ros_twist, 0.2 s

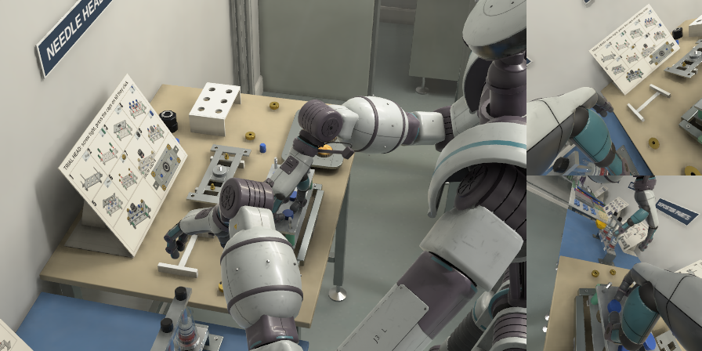R 492 -76 96, 4 3 -100, 48 88 5, 11, tips 24 35 133, 26 79 135, 9 55 79. L 588 175 164, 0 1 -100, -100 7 0, 119, tips 22 14 152, 30 -130 153, 6 -130 155. Base. Camera 41 1201 1349, 28 -72 -64, -94 -35 -3

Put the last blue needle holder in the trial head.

right_twist: {linear: {x: 0.001, y: 0.004, z: -0.002}, angular: {x: 0.00, y: 0.00, z: 0.00}}
right_gripper: {position: 0.014}
right_thumb: {thumb_x: 0.000, thumb_y: -0.013, thumb_z: 0.004}
right_index: {index_x: -0.001, index_y: 0.021, index_z: 0.004}
right_middle: {middle_x: 0.000, middle_y: 0.000, middle_z: 0.000}
left_twist: {linear: {x: 0.000, y: 0.000, z: 0.000}, angular: {x: 0.00, y: 0.00, z: 0.00}}
left_gripper: {position: 0.119}
left_thumb: {thumb_x: 0.000, thumb_y: 0.000, thumb_z: 0.000}
left_index: {index_x: 0.000, index_y: 0.000, index_z: 0.000}
left_middle: {middle_x: 0.000, middle_y: 0.000, middle_z: 0.000}
cmd_vel: {linear: {x: 0.000, y: 0.000}, angular: {z: 0.00}}
